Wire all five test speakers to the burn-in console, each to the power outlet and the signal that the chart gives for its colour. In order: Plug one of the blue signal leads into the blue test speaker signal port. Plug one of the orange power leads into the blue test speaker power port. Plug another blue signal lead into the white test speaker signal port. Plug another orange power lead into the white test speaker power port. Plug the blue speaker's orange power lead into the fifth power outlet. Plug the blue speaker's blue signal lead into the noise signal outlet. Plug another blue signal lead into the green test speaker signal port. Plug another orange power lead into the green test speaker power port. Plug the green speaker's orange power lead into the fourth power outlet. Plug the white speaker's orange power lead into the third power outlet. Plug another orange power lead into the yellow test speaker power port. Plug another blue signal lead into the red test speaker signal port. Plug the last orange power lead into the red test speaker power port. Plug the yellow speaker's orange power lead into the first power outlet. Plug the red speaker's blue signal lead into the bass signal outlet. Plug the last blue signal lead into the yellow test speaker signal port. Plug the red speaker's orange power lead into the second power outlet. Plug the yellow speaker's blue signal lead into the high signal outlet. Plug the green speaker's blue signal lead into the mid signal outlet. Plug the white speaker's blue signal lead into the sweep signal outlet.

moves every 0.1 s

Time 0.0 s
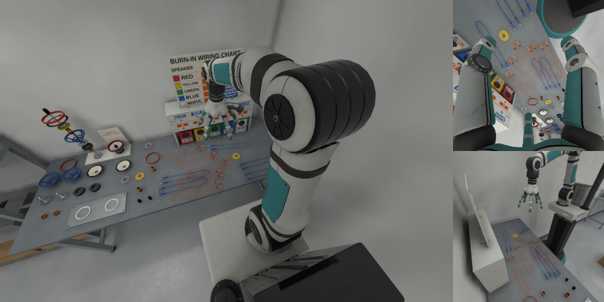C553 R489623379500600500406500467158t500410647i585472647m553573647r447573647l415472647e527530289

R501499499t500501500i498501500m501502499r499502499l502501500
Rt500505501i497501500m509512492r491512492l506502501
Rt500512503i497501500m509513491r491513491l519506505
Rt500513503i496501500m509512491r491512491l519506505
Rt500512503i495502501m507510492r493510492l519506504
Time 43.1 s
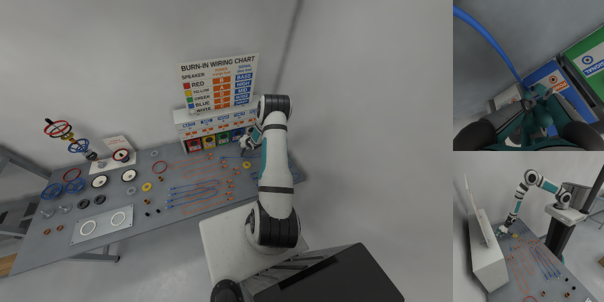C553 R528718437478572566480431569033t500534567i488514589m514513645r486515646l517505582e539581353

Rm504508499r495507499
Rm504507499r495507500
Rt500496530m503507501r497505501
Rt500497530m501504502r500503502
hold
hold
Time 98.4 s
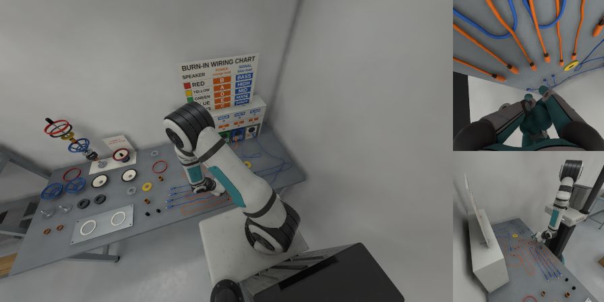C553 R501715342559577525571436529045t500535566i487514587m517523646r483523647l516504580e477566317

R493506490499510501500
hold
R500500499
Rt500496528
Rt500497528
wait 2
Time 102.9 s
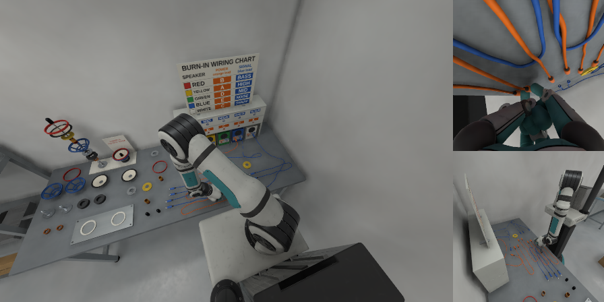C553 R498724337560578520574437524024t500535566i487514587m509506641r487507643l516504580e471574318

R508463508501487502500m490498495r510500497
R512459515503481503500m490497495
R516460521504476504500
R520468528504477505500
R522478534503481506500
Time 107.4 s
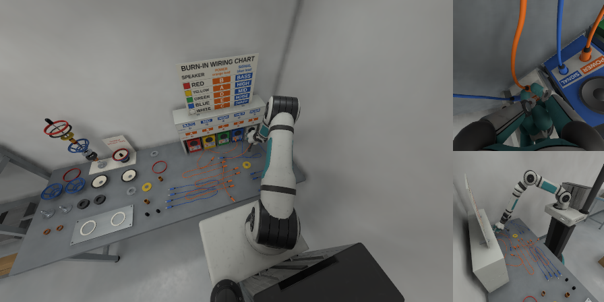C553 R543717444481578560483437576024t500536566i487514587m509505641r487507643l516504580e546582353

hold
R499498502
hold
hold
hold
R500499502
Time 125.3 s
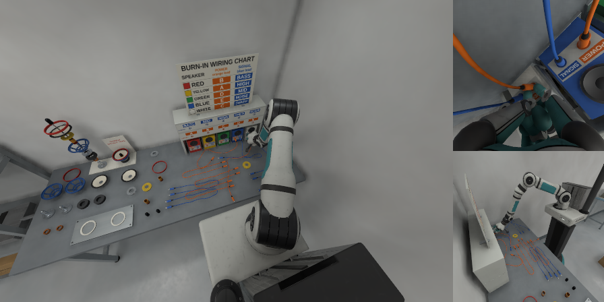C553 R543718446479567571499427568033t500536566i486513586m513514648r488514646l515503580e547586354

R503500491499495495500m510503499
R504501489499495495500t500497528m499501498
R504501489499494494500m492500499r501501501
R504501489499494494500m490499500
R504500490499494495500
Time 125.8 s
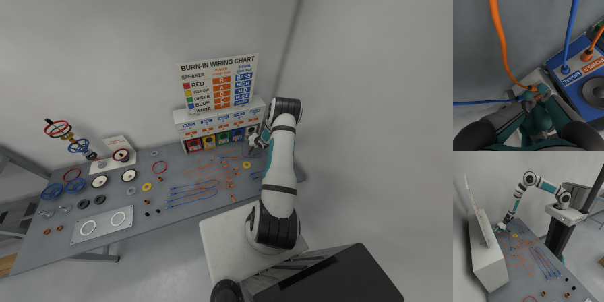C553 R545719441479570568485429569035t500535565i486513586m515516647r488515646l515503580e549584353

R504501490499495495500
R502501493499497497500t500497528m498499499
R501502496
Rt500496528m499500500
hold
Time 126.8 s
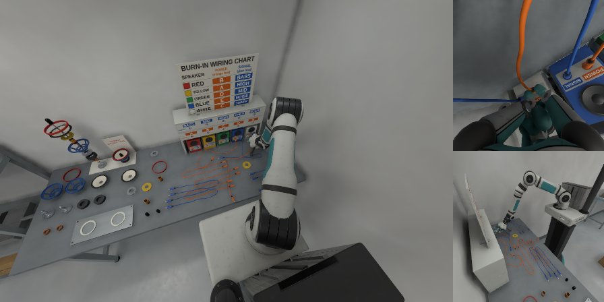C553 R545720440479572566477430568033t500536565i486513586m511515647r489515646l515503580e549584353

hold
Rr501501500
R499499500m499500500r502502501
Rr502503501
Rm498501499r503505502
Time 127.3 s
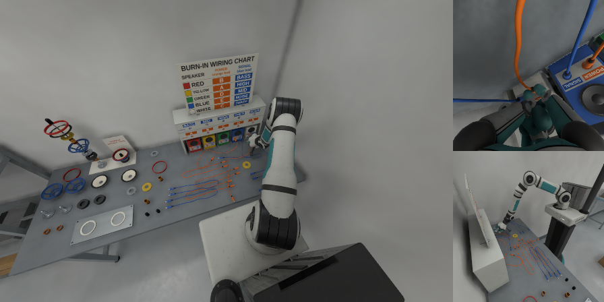C553 R545719440479572566478430568031t500535564i486514586m511514647r489513646l515503580e549584353

Rm495496500r508497500
Rm491490495r509493497
Rt500497528
Rm492494495r507497497
Rm495499498r505501499
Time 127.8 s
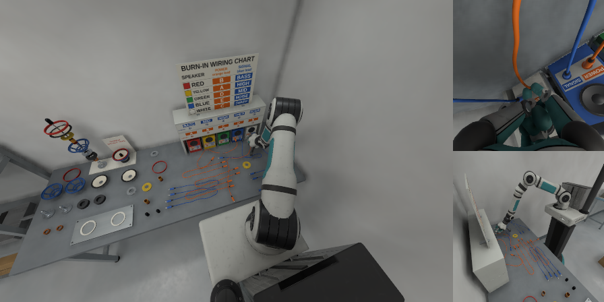C553 R545719441479572566478430568024t500536565i486513586m509508645r491508646l515503580e549584353

Rm496501499
Rt500496528m495500499r506502499
hold
hold
hold
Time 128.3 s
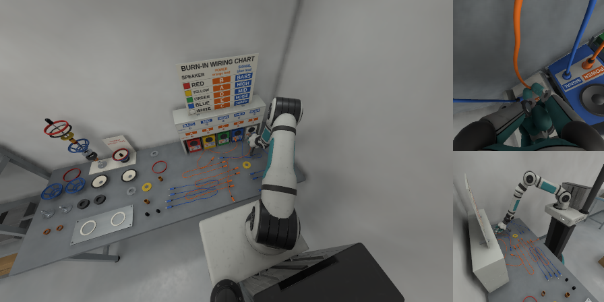C553 R545719440479572566478430568024t500535564i486513586m509509646r491509646l515503580e549584353

R499497502
R499496504
R498495506
R498494508
R498494509m495503500r505505500
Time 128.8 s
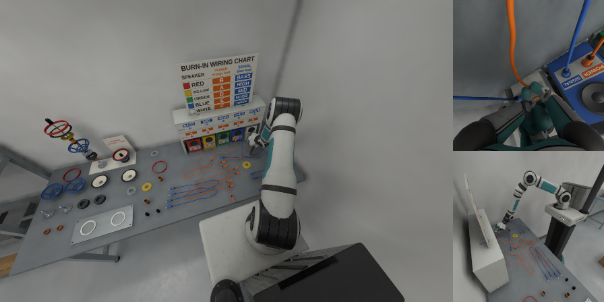C553 R544718442479572566478431569021t500536566i486513586m510504644r491503644l515503580e548584353

R497494510m496506501r505508502
R497495509m496508503r504510503
R498495508t500497528m497510504r503511504
R499496506
Rr503511504
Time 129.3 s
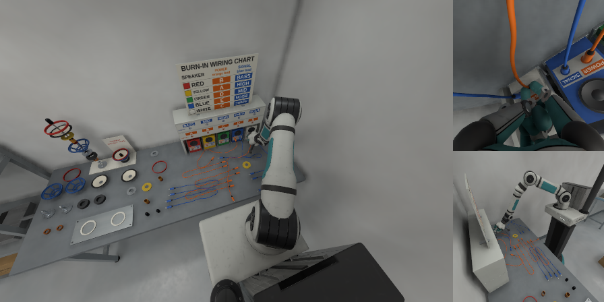C553 R544717444479572566478431569020t500535565i486513586m510503643r491503643l515503580e548583353

R498496505
hold
hold
R499497502
R500498499
R501499497
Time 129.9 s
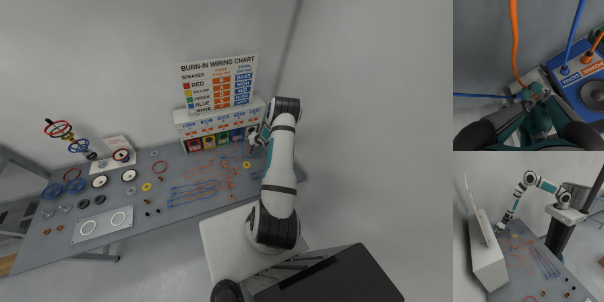C553 R544717443479572566477431569021t500534564i486513586m509506645r490505645l515503580e548583353

R502499495t500498529
Rm496504501r505506501
Rm496501499r505502499
R500498500m495499498r505500498
hold
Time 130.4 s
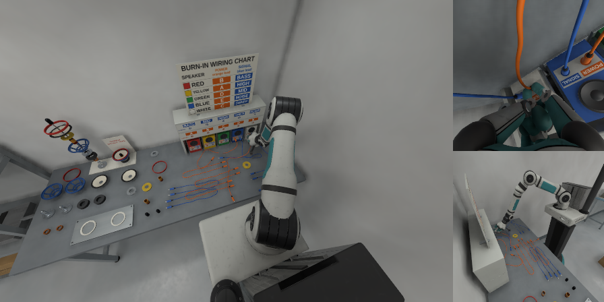C553 R545718442479572566477430568025t500536565i486513586m510509646r490509646l515503580e549583352

Rm505507500r495507500
hold
Rt500496528
Rm504507500r496507499
Rt500497528m504509500r496508500
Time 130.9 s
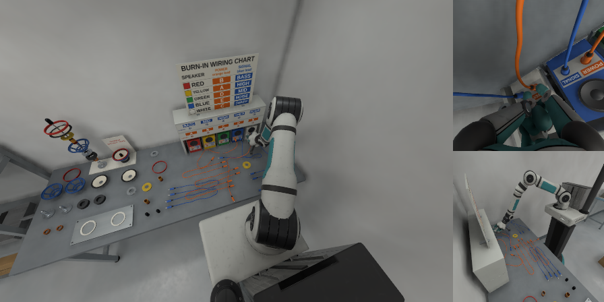C553 R545717442479572566477430568037t500535564i486513586m515517646r485517646l515503580e549583352

Rm503507500
Rr498505501
Rm500502501
hold
Rt500497528
hold
Rt500496528
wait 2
R500498497t500498529
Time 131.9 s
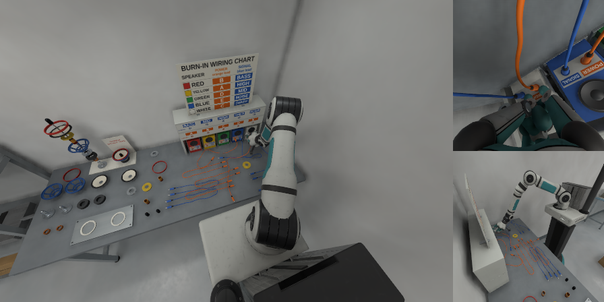C553 R545717442479572566477430568045t500535564i486513586m517523647r483523646l515503580e549583352

R501496495
R502492492
R503488488
R502483482500501500500
R499480476500502501500
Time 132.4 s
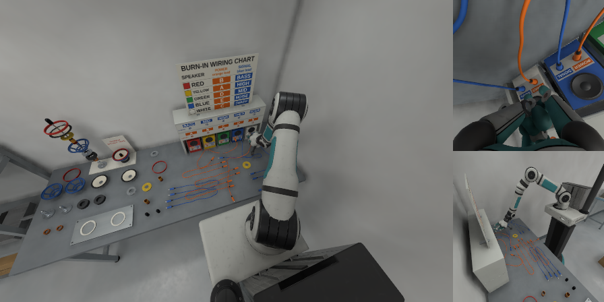C553 R545712436479572567478430568046t500536566i486513585m517523647r483523646l515503580e549577349

R489481473499505502500
R476486473499508503500
R461492475499510502500
R452496477499512501500t500498528
R448498479499513500500
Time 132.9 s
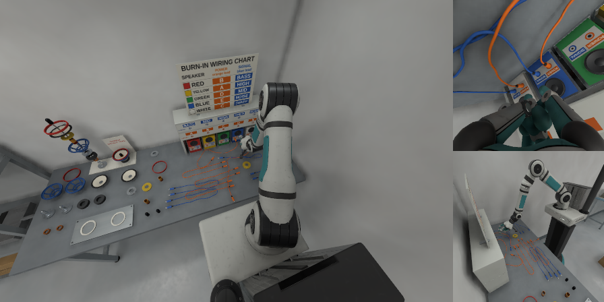C553 R528707423489572568493431572045t500535565i486513586m517523647r483523646l515503580e537566345

R447499479499512499500
R446499479499512499500
R446499479499512498500
R446500480499511498500
R447502480499511498500t500496527
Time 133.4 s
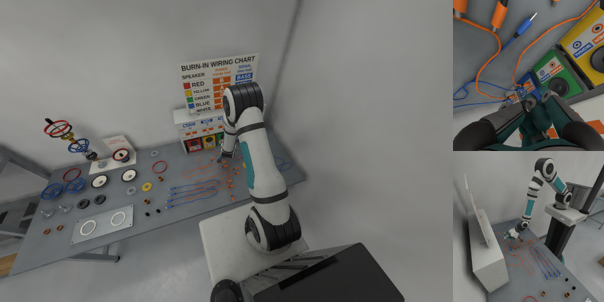C553 R500707412505573568506432573046t500536565i486513585m517523647r483523646l515503580e511564340

R449506481499513499500
R450511482498514499500
R453515482497514500500
R458517484496514502500
R468515487497512502500
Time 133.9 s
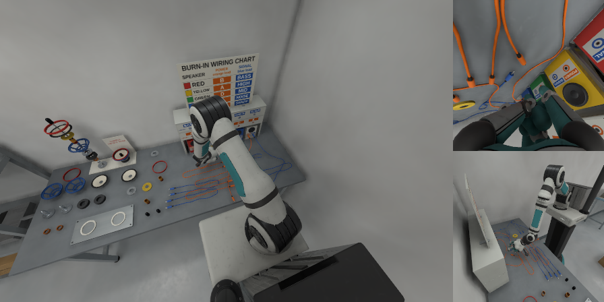C553 R476714403521576561524435573046t500535565i486513585m517523647r483523646l515503580e489571334

R479510492498509502500
R489505495498505502500
R497501498499502501500
Rt500496528
hold
Rt500497528
hold
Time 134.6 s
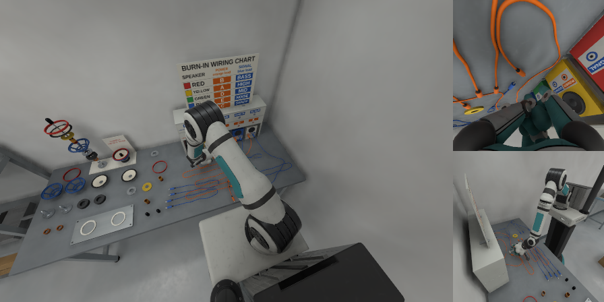C553 R471716402524578558529437572045t500535565i486513585m517523647r483523646l515503580e484575332

hold
R502499500
hold
R502499500t500497528
hold
Rt500496528
R501500499
R501504497500503500500
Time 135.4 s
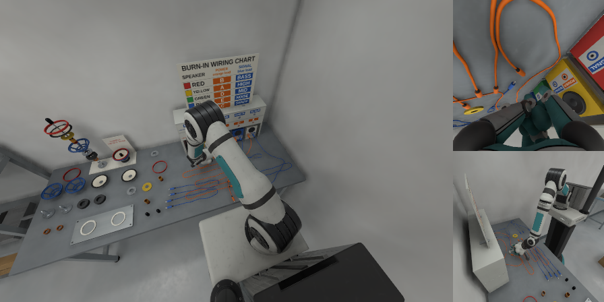C553 R471717402524578558529437572045t500534564i486513585m517523647r483523646l515503580e484575332

R501509495500506500500t500498529
R501516494500508501500
R501521493500509501500
R501520495500506500500
R501515497500503500500
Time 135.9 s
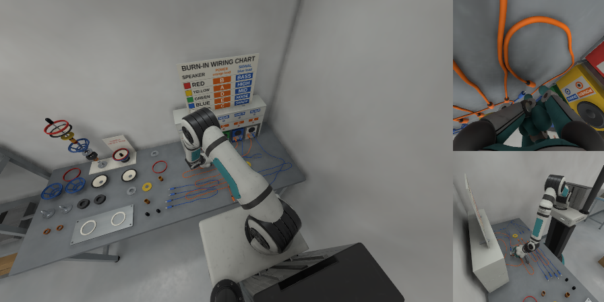C553 R472725399531578555538437568046t500536565i486513585m517523647r483523646l515503580e480583334

R502509498
R501505499
hold
Rt500497528
hold
hold
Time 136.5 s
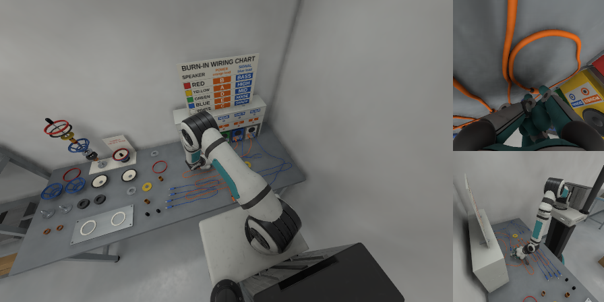C553 R472728399531578554539437568045t500535565i486513585m517523647r483523646l515503580e479586335

Rm495493501r505493501
Rm492489496r507490497
Rm491488495r508490496
Rm490487492r509488494
Rt500496528m490487491r510489494
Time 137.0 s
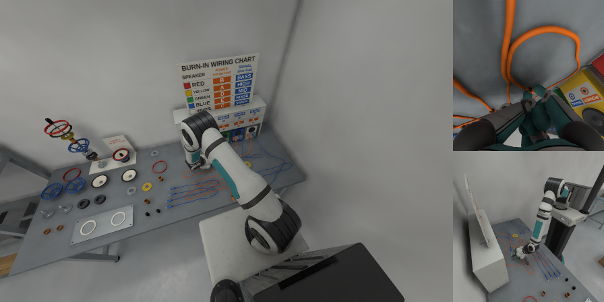C553 R472728399531578555539437567030t500535565i486513585m511513645r488513644l515503580e479586335

Rm490487490r511491494
Rm488488490r512492493
Rt500498529m486491489
Rm485492490
hold
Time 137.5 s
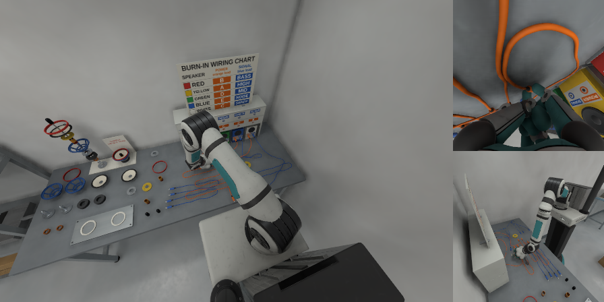C553 R472728399531578555539437567027t500536566i486513585m511508642r489509643l515503579e479585335

Rm486493491
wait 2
R501500498
R501496498
R502488499
R504478500501499500500
R508468500502498500500
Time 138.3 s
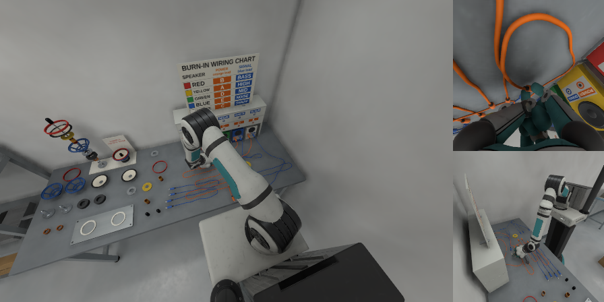C553 R472723399531578555538437567024t500535565i486513585m510505641r489506642l515503579e480581333

R512460500503496501500
R517454501504494502500
R522451501505493502500
R526450502506493502500
R526449502507493503500
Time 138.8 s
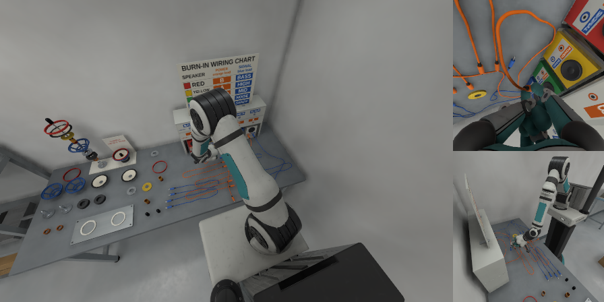C553 R481699400522574564533433566024t500536566i486513585m510505641r489506642l515503579e493560326

R526450502507493504500
R527450501507493505500
R530453501507494505500
R533456502507496504500
R538461502507497504500
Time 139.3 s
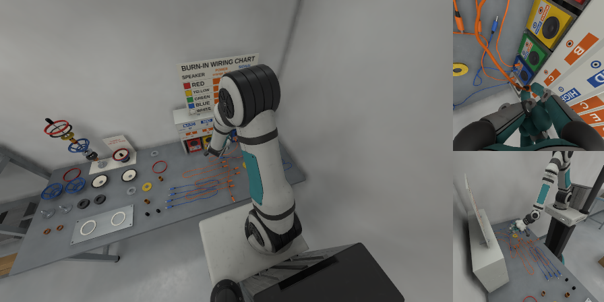C553 R495674401508566574532427561024t500536565i486513585m510505641r489506642l515503579e512542313

R542465502506498503500
R547470502506500503500
R549472502506501502500
R550473501505501502500
R550472501505501501500
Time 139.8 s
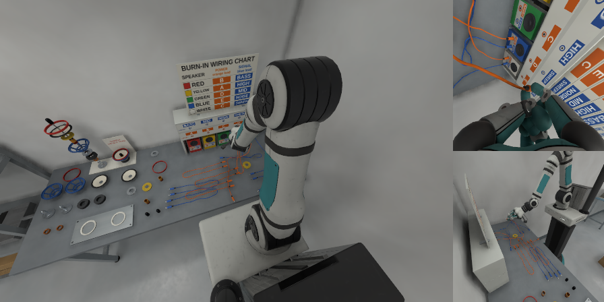C553 R519657403504559581535423554023t500535565i486513585m510505641r489506642l515503579e527533301

R550472501506502500500
R549473501505502500500
R549473502505502499500
R550473502505502498500
R550472502505502497500
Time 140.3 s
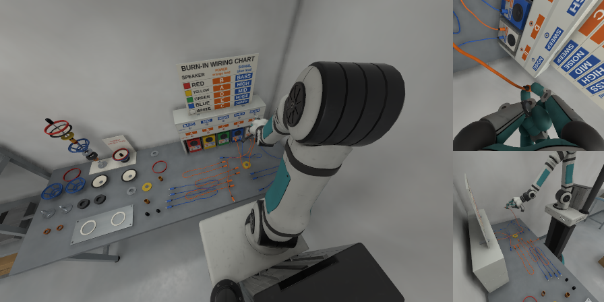C553 R545643404506551586536418545024t500536565i486513585m510505641r489506642l515503579e535530289

R548473502504502496500
R544479503502501495500
R537487506500499495500
R525502511497495496500
R513517515494492497500
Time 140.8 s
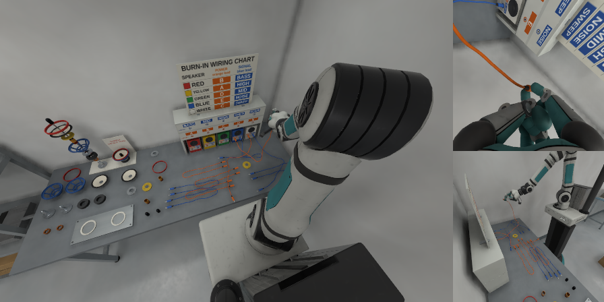C553 R565635407508549587528415545023t500535564i486513585m510505641r489506642l515503579e538530287

R500532520491490497500
R492541522489488498500
R487546523488487498500
R487547523489487497500
R487546523490486496500
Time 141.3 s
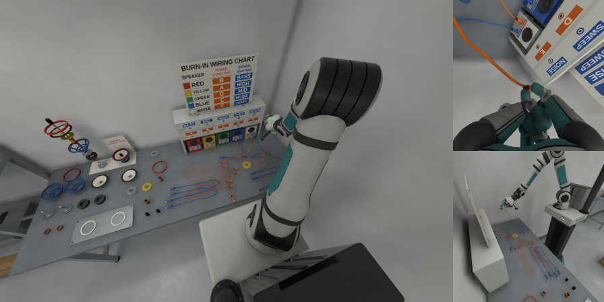C553 R561657419493564576512425565024t500536566i486513585m510505641r489506642l515503579e545538309

R487546523491486496500
R487545523491487496500
R487544523492487495500
R488536524494489495500
R489528524496491496500
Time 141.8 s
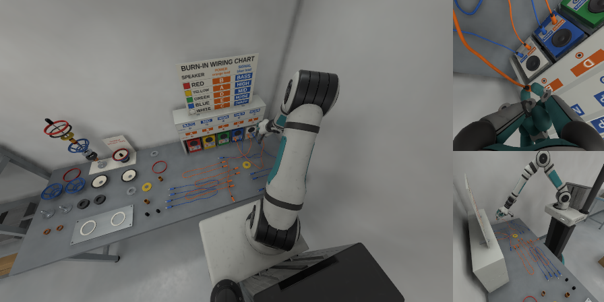C553 R554681431482576562489436576023t500535564i486513585m510505641r489506642l515503579e549553331

R490516522498495497500
R492508519499497499500
R495502514
R497500509500500500500
R498498504
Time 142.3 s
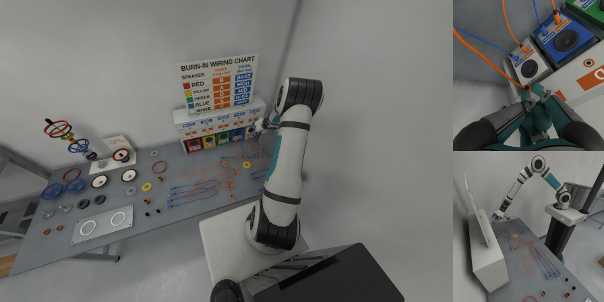C553 R550686440480578559484438577024t500536566i486513585m510505641r489506642l515503579e548560338

hold
hold
hold
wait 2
R499499498
hold
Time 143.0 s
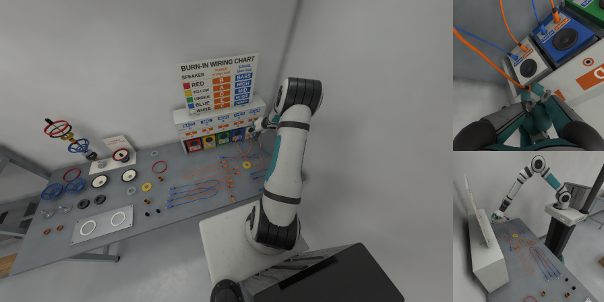C553 R550686441481578559484438577024t500536565i486513585m510505641r489506642l515503579e548560338

hold
hold
R499498500500499499500
R498496502500498498500
R497495504499498498500
R497495505499498498500
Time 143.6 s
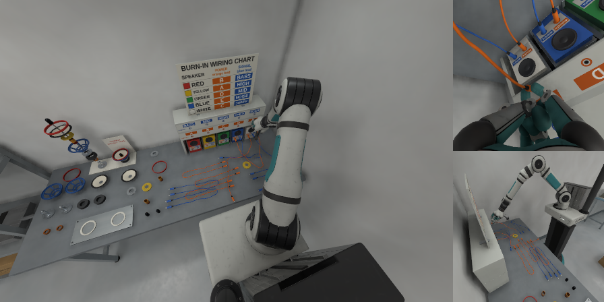C553 R549685442481579558481439577023t500535564i486513585m510505641r489506642l515503579e547560338

R497496506
R498498505500499499500
R498499504
R498499504
R498498504
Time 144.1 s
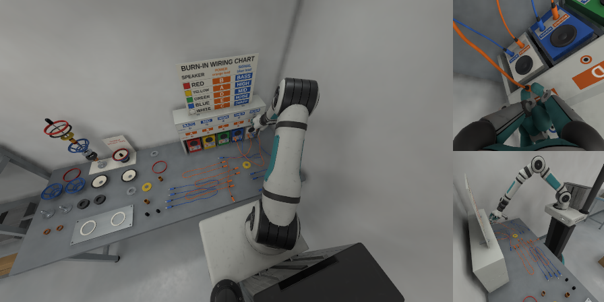C553 R548685445481580558479439577024t500536566i486513585m510505641r489506642l515503579e546561339

R498498503
R499498502
hold
hold
hold
R499499502
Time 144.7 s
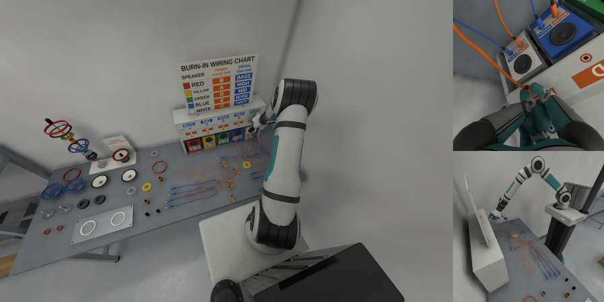C553 R548684446481580558479440577023t500536565i486513585m510504640r489504641l515503579e546561340

R499499503
R500499503
R500499503
R500500500
R501500497
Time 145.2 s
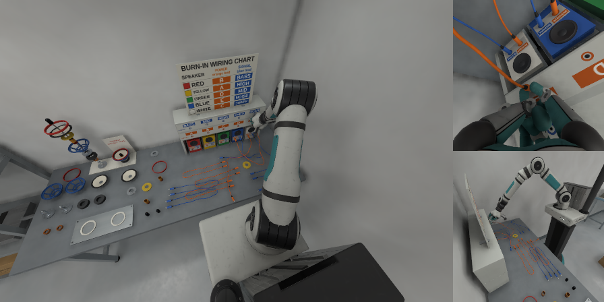C553 R547684448481580558479439577022t500535564i486514585m510502639r489502640l515503579e546562341

hold
hold
hold
Rt500497527m504507500r496507500
Rt500498527m504508500r497508500
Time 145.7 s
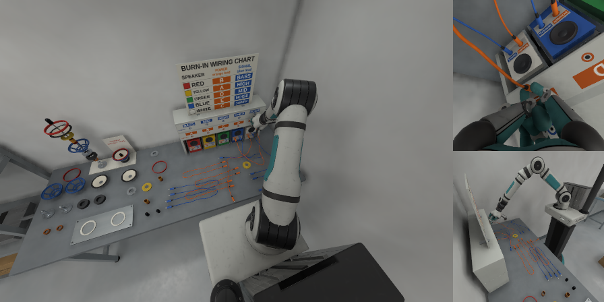C553 R548685447481580558479439577023t500535564i486514585m510504640r488504640l515503579e546562340

Rm503508500r497508500
Rm505509502r496509500
Rm502507505r499506504
Rm497501503r503502503
Rt500496527m494498502r506498501
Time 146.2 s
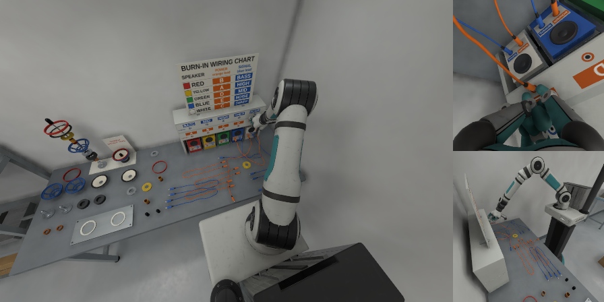C553 R548685447481580558479439577036t500536566i486513585m515515643r485515643l515503579e546562340

Rm494497501r504498502
Rm498500502r502500502
Rm500502503r501501503
Rm501502503r500501502
hold
R500499498
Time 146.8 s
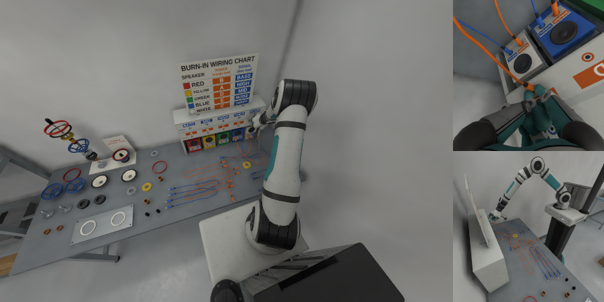C553 R548685447481580558479439577032t500535565i486513585m511515647r489514646l515503579e546562340

R501500495501499500500
R502501492502499501500
R504501489503499501500m500500499
R504501487503499500500
R504502487503499500500
